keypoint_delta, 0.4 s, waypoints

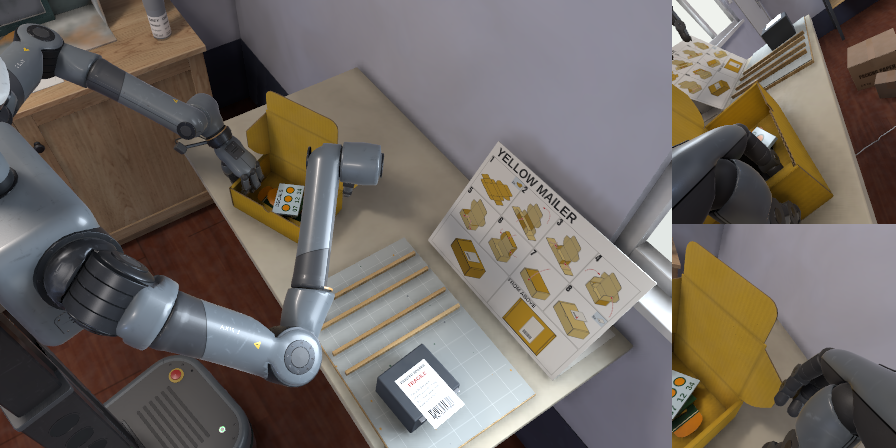R 35 947 801, -16 98 6, 33 -1 94, 36, tips 17 20 124, 26 74 125, 6 73 125, -15 73 121. L -234 1128 933, 2 100 1, -83 1 56, 3, tips 17 -34 123, 24 -54 124, 6 -55 123, -13 -55 121. Base. Camera 2019, 0 81 59, 100 0 0

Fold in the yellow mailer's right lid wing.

R514485521477497524501497512t500500500i500500500m500500500r500500500 L500513501502501496495501501t504468485i498517492m500506497r500505498 B500500500
